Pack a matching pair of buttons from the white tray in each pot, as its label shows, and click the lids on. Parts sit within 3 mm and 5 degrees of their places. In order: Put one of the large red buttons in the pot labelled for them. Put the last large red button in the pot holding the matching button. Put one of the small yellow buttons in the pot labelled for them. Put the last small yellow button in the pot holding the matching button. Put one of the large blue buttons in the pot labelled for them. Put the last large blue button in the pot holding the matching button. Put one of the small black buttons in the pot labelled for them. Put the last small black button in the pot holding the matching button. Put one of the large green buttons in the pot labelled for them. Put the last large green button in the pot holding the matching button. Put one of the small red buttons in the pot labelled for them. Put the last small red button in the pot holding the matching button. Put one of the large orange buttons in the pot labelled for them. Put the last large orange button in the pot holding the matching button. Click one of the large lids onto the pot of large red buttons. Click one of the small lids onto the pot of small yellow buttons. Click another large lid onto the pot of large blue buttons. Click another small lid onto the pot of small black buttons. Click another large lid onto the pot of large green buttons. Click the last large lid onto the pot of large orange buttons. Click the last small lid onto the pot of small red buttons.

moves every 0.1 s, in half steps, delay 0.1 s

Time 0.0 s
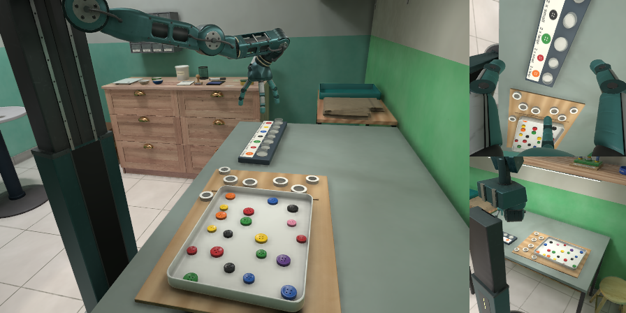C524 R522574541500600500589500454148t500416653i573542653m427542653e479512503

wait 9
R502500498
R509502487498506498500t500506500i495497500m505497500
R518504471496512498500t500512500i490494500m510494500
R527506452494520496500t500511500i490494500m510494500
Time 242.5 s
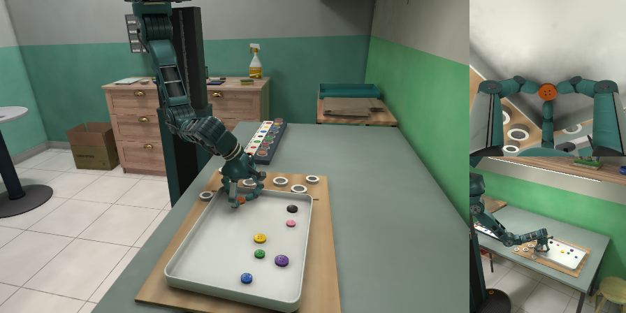C524 R500623444500600500402500479034t500475637i521512636m478513636e452574498

hold
Rt500502499i498499500m502499500
R500498500t500505499i496498500m504498500
Rt500504500i496498500
Rt500504500i496498500m504498500
Rt500503500i496498500m504498500
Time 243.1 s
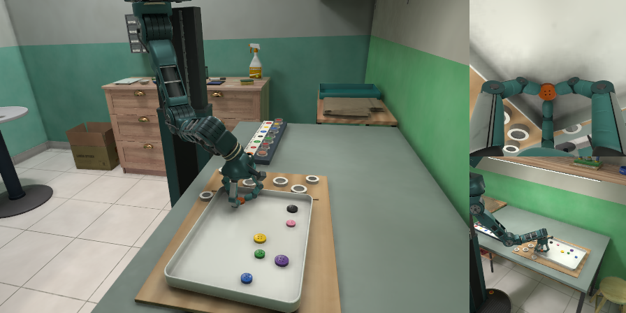C524 R500623443500600500402500479026t500479637i518511637m481511636e452574498

Rt500500499i498499499m502499499
Rt500501498i496497497m504497497
hold
Rt500502498i495497497
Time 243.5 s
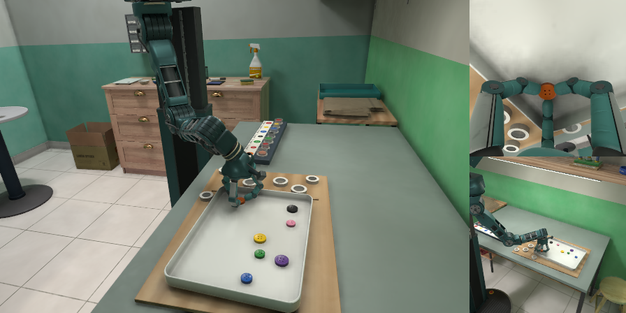C524 R500623443500600500402500479025t500479636i518510637m482511637e452574497

Rt500503498i495497496m505497496
Ri494496496m506496496
Rt500504498
R500498500i493496495m507496495
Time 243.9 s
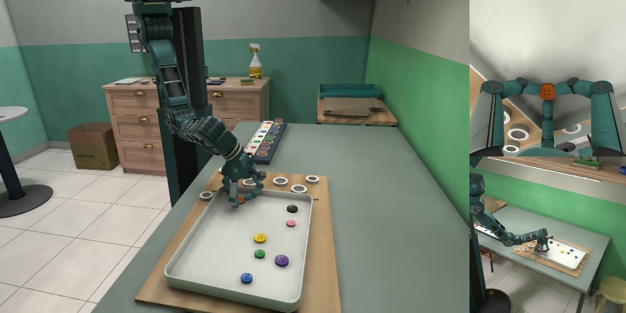C524 R500623443500600500402500479025t500479636i518510636m482511636e452574498

R500494500t500505497i492495495m508495495
R500486500
R500476500
R500456503
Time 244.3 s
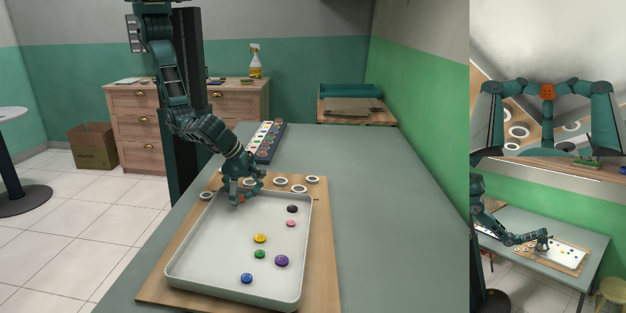C524 R500621444500600500402500479025t500479636i518510636m482511636e452574497

R504442510
R511444541
R520458572
R524478593
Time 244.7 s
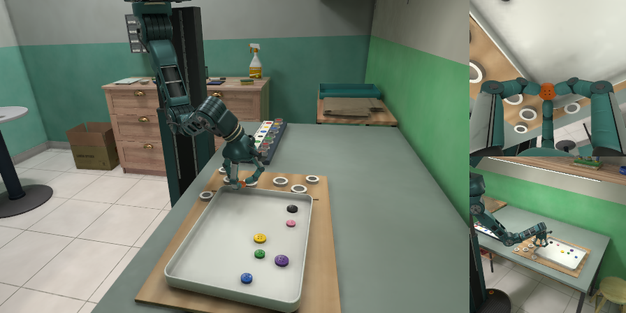C524 R502610449500600500402500479025t500479636i518510636m482511636e453574498

R527492598
R528500600
R528502600
R528502600
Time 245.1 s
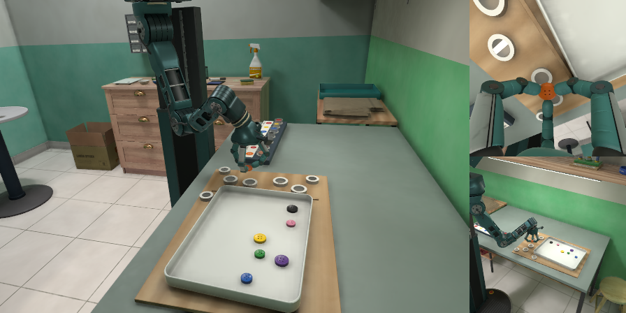C524 R508608471500600500402500479025t500479636i518510636m482511636e453580511

R527500598
R525500600
R527500601
R528500600
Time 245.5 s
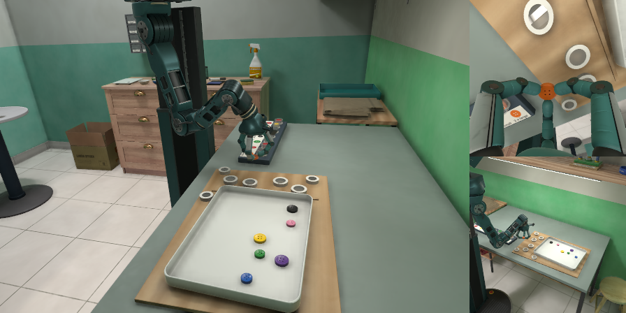C524 R513608493500600500402500479025t500479636i518510636m482511636e452584522

R527500598
R527502593
R524502585
R518504569
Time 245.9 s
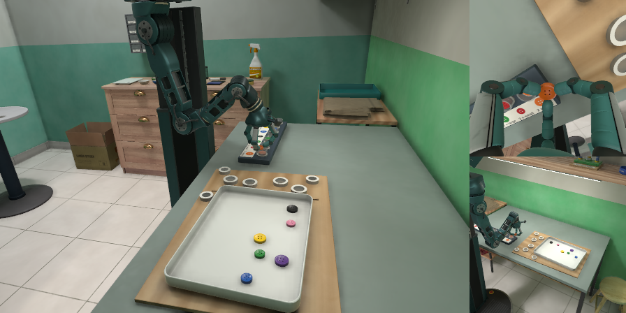C524 R519608514500600500402500479025t500479636i518510636m482511636e451586531

R515508554
R510510533
R504510517
hold
